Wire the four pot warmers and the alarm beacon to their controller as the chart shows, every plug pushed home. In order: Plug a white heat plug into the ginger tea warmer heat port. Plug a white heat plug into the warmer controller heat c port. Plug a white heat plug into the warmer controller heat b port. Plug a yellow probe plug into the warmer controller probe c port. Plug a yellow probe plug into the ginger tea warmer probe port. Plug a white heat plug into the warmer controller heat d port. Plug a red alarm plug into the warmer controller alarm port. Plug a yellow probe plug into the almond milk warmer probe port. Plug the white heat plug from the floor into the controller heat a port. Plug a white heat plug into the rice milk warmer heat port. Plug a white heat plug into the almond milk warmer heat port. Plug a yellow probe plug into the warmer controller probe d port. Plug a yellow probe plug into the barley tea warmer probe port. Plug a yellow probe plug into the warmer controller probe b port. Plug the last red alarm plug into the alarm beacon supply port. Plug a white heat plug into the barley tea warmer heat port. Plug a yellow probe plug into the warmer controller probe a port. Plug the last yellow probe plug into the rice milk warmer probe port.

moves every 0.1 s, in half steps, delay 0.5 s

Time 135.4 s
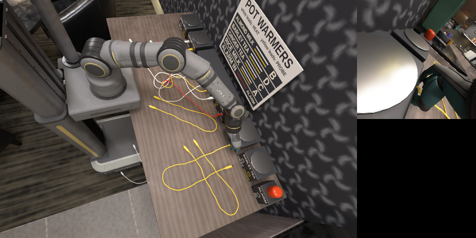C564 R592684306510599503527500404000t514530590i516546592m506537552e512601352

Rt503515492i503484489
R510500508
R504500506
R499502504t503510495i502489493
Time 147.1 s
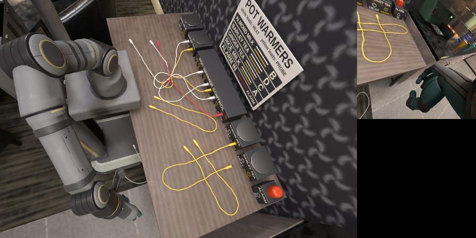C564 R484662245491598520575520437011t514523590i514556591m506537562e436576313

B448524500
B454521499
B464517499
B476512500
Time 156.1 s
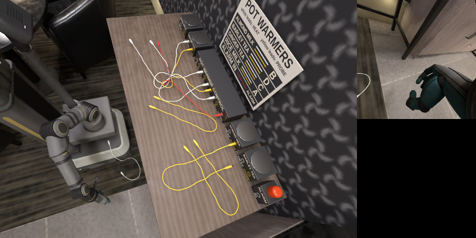C564 R437791250491598520575520437011t514523590i514556591m506537562e390705318

hold
hold
hold
hold
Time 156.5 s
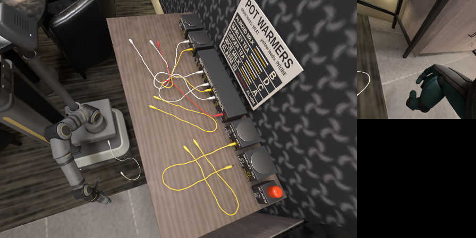C564 R437799250491598520575520437011t514523590i514556591m506537562e390712318

R506518513500494500500
R512540525498486499500
R519566543497472497500
R522582552498460495500
R523590556498452495500
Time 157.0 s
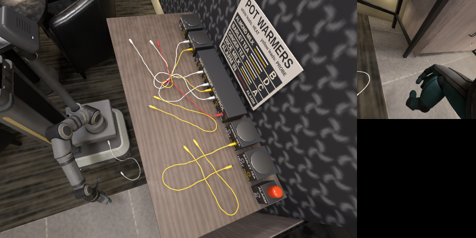C564 R437799250491598520575520437011t514523590i514556591m506537562e390712318

R522588554498448493500
R522582552498446493500
R519578549499444491500
R517576548499442491500
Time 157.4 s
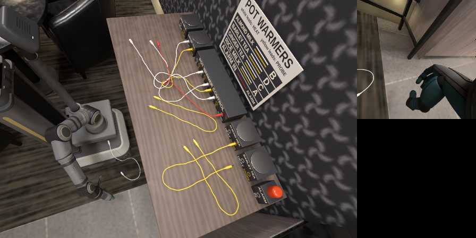C564 R440811258490598517586517452011t514523590i514556591m506537562e388716316

R514576545499442491500
R512574544500442494500
R513572542500442494500
R512572540502442494500
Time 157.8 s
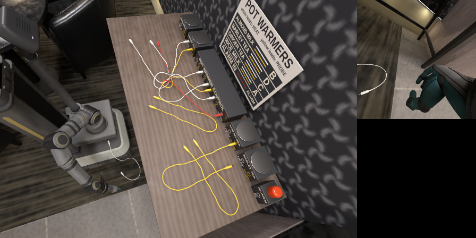C564 R444825266489599512597513480011t514523590i514556591m506537562e383727309

R510574539503442492500
R510578539503444492500
R509582541504444493500
R507588541504446495500
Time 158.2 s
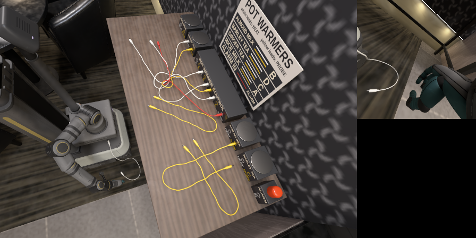C564 R446839274490599508598508518011t514523590i514556591m506537562e382740304

R505596540503452497500e539588497
R504602537501468498500
R503602535
R500582525500496500500
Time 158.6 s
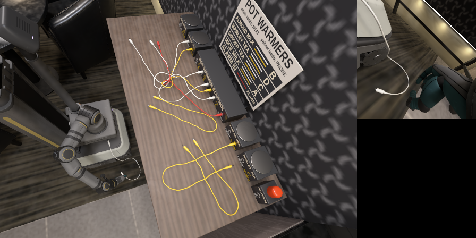C564 R448854281492599507585503552011t514523590i514556591m506537562e387755300

R499556515
R500530506
hold
hold
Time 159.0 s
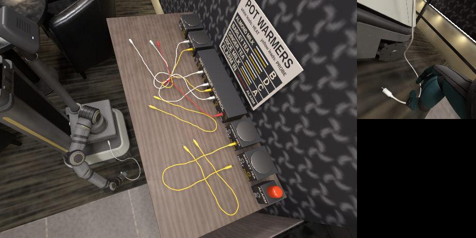C564 R449874289493599507571500571011t514523590i514556591m506537562e393771300

hold
hold
hold
R498498499
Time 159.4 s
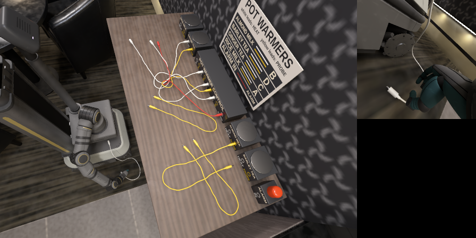C564 R449880290493599508571500571011t514523590i514556591m506537562e396777302

hold
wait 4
R493510502t500498500i500502500
R486522504
R478536507
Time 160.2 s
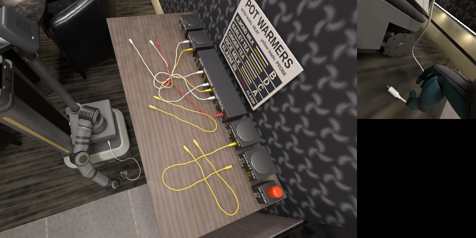C564 R448880290493599507571500571011t514523590i514556591m506537562e395777302

R476542509500498500500
R481544506
R486542504
R492528504
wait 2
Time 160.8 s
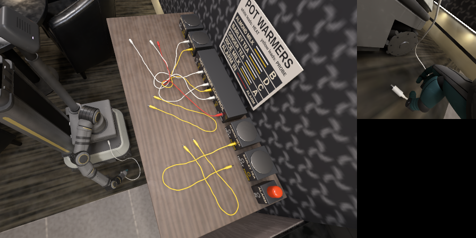C564 R446884291493599507571500571014t514521590i514558592m506537562e395781303

R500500500
hold
hold
hold
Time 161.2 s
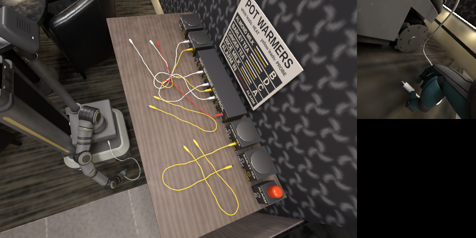C564 R443891292493599508570500571014t514521590i514558592m506537562e396785305

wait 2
R500502500
R500506500
R500510500
R500510500
R501510498
R500510500
R500510500
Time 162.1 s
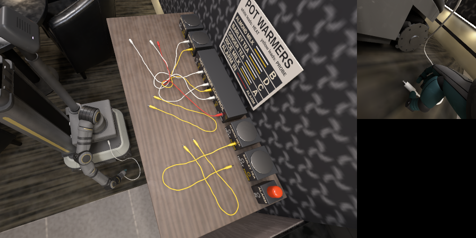C564 R443892292493599507570500571014t514521590i514558592m506537562e396786305

R500510500
R500510500
R500510500
R500510500
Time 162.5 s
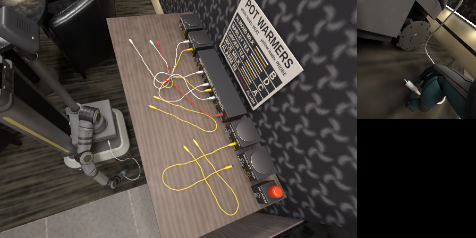C564 R443894292493599507570500571014t514521590i514558592m506537562e398788306

R500498500
Ri499500501
Rt499499501
R500500500
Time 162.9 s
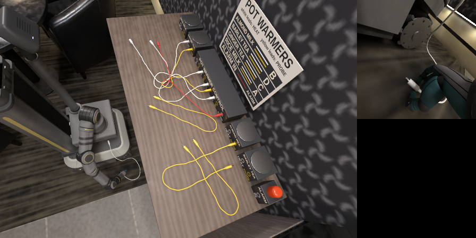C564 R443895292493599508570500571014t514521590i514558591m506537562e399789307

hold
hold
hold
R502498501t500501500i500499500
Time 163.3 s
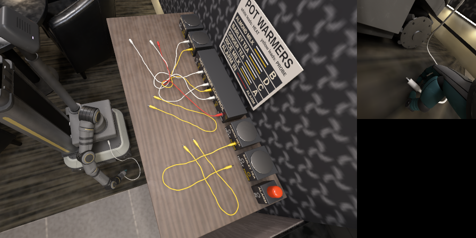C564 R443895292493599507570500571014t514520591i514558592m506537562e399789306

R503498499500498500500t500503499i500497499
Rt501506498i501494498m500500497
R502498501t501507498i501494498
Rt500500501i500499501m500500501
Rt500501501i500497501
Ri500497501
Rt500503500i500496500
Rt500503500i500495500
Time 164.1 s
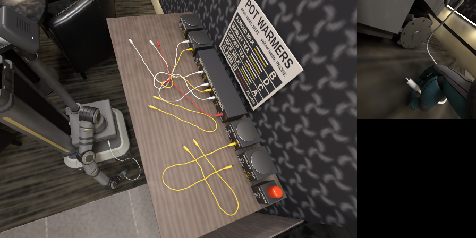C564 R444895292493599507569500572006t515526589i515553590m506537559e399789306

Rt500503500
Rt500499500i500499500
Rt500501498i500498498m500500499
Rt501504497i501496497m500500497
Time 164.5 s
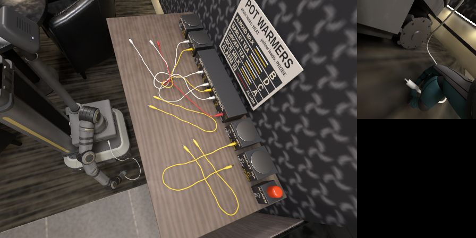C564 R443895292493599507569500572004t515527590i515550591m506537562e399789306

Rt501505497i501495497
Rt501506498i501495498m500500497
Ri501495498m500500497
hold
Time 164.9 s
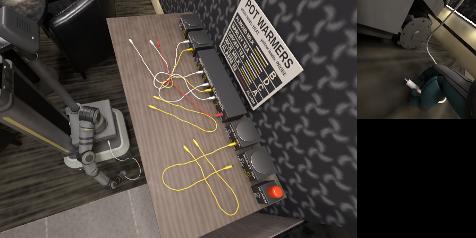C564 R443895292493599507569500572003t514527590i515548591m506537562e399789306

Ri501494498m500500497
hold
hold
Rt500506498i501494497m500500498
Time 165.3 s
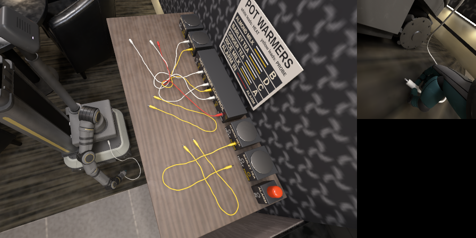C564 R443895292493599507569500572002t515528589i516548591m506537557e399789306

Rt500508498i501493496
Rt501513494i502488492m500501499e510492495
Rt502516492i503485490m500501499e517484493
Re527480490
R500500500t503516491i503484489e528482493
R500498500t502516491e525480494
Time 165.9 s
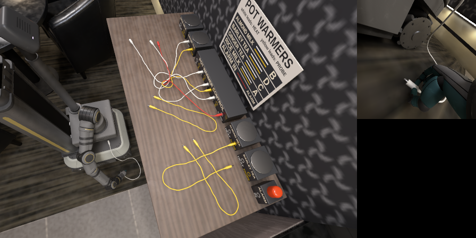C564 R444895292493599507569500572002t515528590i516547592m506537555e399789306

R500490500e513478492
R500482500
R501472498
R500460494
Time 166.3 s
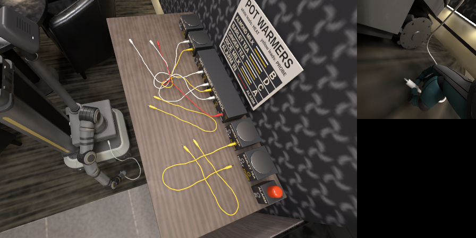C564 R444895292493599507569500572001t515529590i516547592m506538553e403786305

R503434491
R505406487500502500500
R507380479500508500500
R508368475500514500500
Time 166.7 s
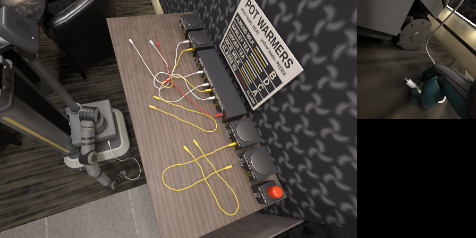C564 R444893292493599507569500572001t515529590i515547592m506538553e404782303

R512362472502518501500
R512360472502520501500
R512360470502522501500
R512360472502524501500
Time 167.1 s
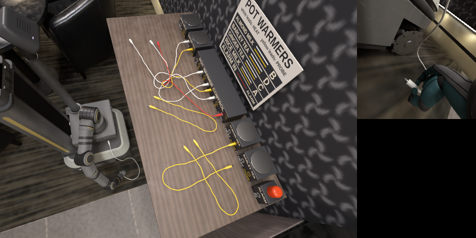C564 R444879290493600507570500571001t515529590i515547592m506538553e401766299

R513360473502524501500
R511360474500524500500
R510360476500524500500
R510358478503522499500
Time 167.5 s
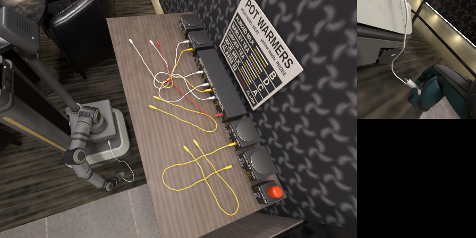C564 R446851284493600507579501561001t515529590i515547592m506538553e396745300

R509358480503520499500
R510356482503518499500
R507356486500518500500
R506360489500516500500
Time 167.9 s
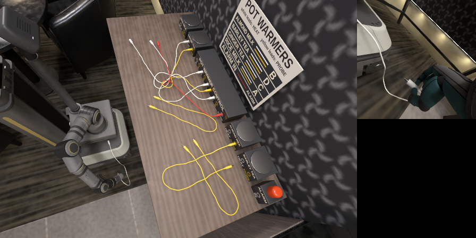C564 R448825279494600508588501548001t515529590i515547592m506538553e393727307

R504372493500512500500
R504390495503508499500
R503420497503506499500
R501448498
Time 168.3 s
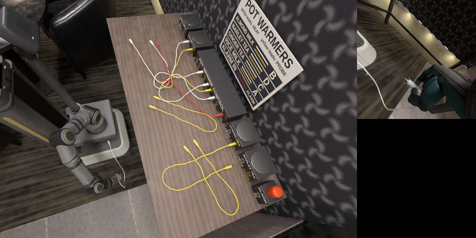C564 R450798276496599509593501537001t515529590i515547592m506538553e393713317

hold
hold
R502498501
hold
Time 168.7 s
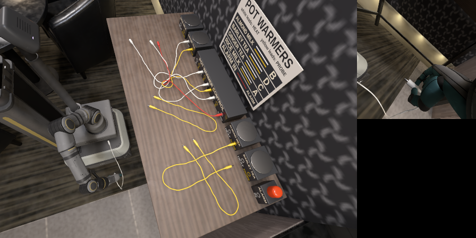C564 R450779275496599509595500531001t515529590i515547592m506538553e394705326

hold
hold
hold
hold
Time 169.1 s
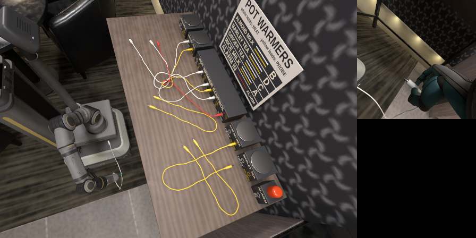C564 R450775275497599510595500530001t515529590i515547592m506538553e395705326

hold
R500496500
R500488500e500488500
R500480500e500478500
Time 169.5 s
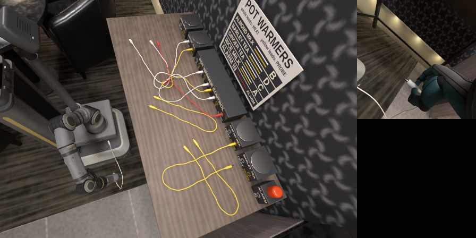C564 R450774275497599510595500530001t515529590i515547592m506538553e395705326

R502474501e498470499
R502468501e498466499
R502460501e500458500
R500452500e499452502
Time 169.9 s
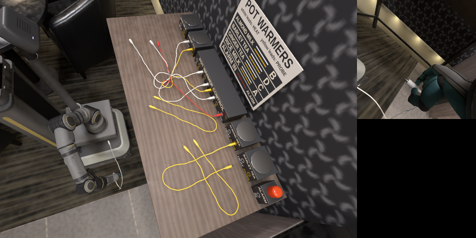C564 R450773275497599510595500530001t515529590i515547592m506538553e395704327

R500446500e501448503
R500438500e501448504
R502440501e501448504
R502446501e499450502
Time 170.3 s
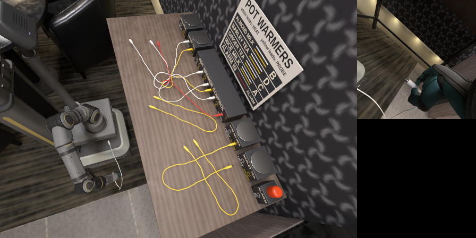C564 R450768275497599510595500530001t515529590i515547592m506538553e395698326

R502448501e499450502
R502450501e499450502
R500450500e499450502
R500450500e500450500
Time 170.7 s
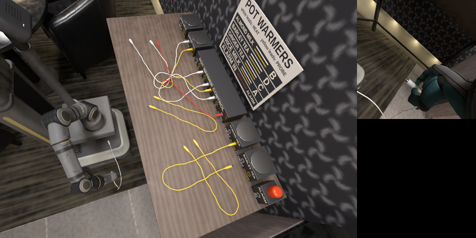C564 R450756275497599510595500530001t515529590i515547592m506538553e395688327

R500452500t503516492i504484488m500500499e500450500
R502450501e500450500
R502450501e499450502
R502450501e499450502
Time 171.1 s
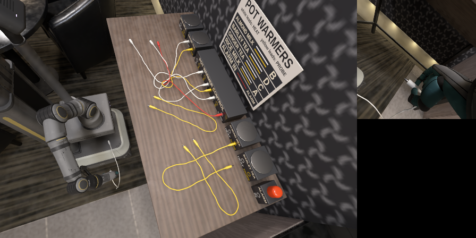C564 R450748275497599510595500530001t515529590i515547592m506538553e395679327

R502448501e499450502
R502450501e500450500
R502452501e498450499
R500450500e498450499
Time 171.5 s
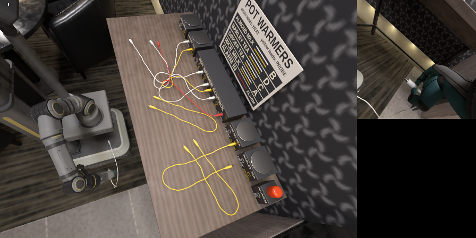C564 R450737275497599510595500530001t515529590i515547592m506538552e395670327

R500450500e499450502
R502452501e499452502
R502454501e500452500
R502450501e499450502
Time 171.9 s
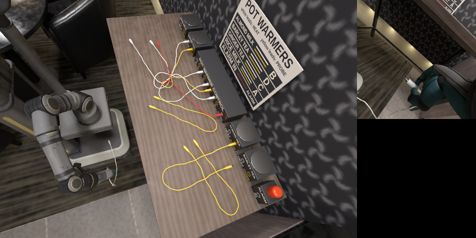C564 R450728275497599510595500530001t515529590i515547592m506538552e395661327

R500446500e499448502
R502448501e499448502
R502448501e499450502
R502452501e500452500
